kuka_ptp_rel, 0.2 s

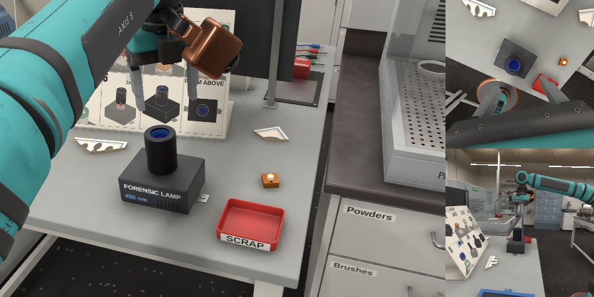R joints -26 1 79 -1 100 143, 598 255 224, 0 -1 -100, 89 -46 1, 81. Camera 156 -203 561, 65 50 -57, 62 -79 2

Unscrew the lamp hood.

PTP_REL {A1 -1.76, A2 0.39, A3 1.18, A4 -0.16, A5 -1.75, A6 7.74}
